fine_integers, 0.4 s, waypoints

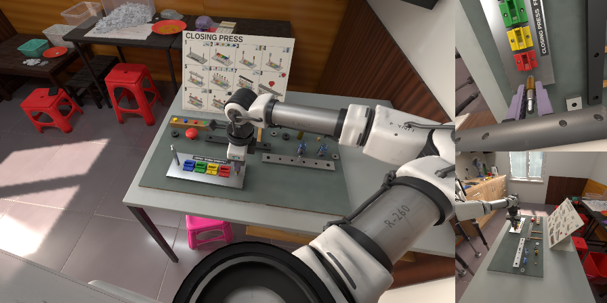R 616 102 877, 0 0 -100, 100 10 0, 17. Base. Camera 243 22 1414, 60 18 -78, 29 -96 0
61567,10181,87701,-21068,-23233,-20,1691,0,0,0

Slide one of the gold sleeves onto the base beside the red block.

61566,10184,86045,-21163,-23173,-66,1074,66,77,0
